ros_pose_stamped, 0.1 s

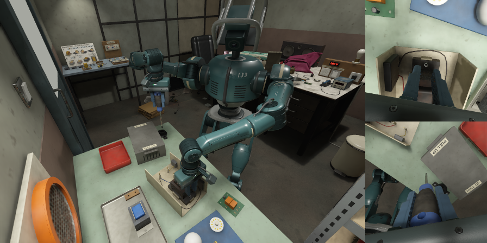R 369 -249 297, 0 1 -100, 36 -93 -1, 32. L 572 9 79, 0 1 -100, 90 -43 0, 20. Base. Camera 925 177 662, -73 -40 -56, -46 89 -3
right_pose: {position: {x: 0.3690, y: -0.2485, z: 0.2967}, orientation: {x: -0.983, y: -0.183, z: -0.001, w: 0.003}}
right_gripper: {position: 0.0319}
left_pose: {position: {x: 0.5719, y: 0.0087, z: 0.0791}, orientation: {x: -0.847, y: -0.532, z: 0.000, w: 0.003}}
left_gripper: {position: 0.0197}
base: {forward: 0.0000, left: 0.0000, turn_left: 0.000}

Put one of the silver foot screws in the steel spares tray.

right_pose: {position: {x: 0.3692, y: -0.2485, z: 0.2969}, orientation: {x: -0.983, y: -0.183, z: -0.001, w: 0.003}}
right_gripper: {position: 0.0000}
left_pose: {position: {x: 0.5713, y: 0.0081, z: 0.0520}, orientation: {x: -0.847, y: -0.532, z: 0.000, w: 0.003}}
